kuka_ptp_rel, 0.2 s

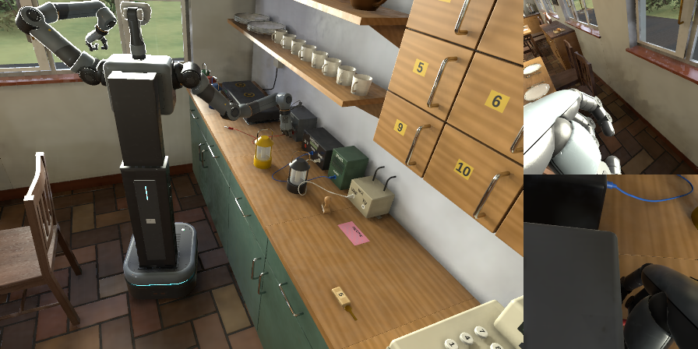R joints 9 38 50 60 1 -97 143, 251 -787 932, 37 -30 -88, -88 19 -44, 0, tips 12 35 106, 25 56 109, 6 45 64, -13 42 57. L joints 15 134 16 125 -75 96 -41, 401 282 1344, 41 -5 -91, 4 -100 7, 13, tips 17 -26 107, 26 -67 109, 6 -44 75, -13 -40 67. Torso joints 791. Base. Camera -1557 -362 1892, 81 -12 -57, -10 -99 7

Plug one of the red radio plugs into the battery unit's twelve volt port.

R: PTP_REL {A1 0.00, A2 -0.11, A3 0.02, A4 0.43, A5 -0.09, A6 -0.33, A7 0.03}
R: SET_thumb({thumb_x -6.4, thumb_y -15.8, thumb_z 9.0})
R: SET_index({index_x 1.0, index_y 16.6, index_z 12.1})
L: PTP_REL {A1 0.01, A2 -0.09, A3 -0.10, A4 -0.03, A5 -0.09, A6 -0.01, A7 -0.06}
L: GRIP(13.1)
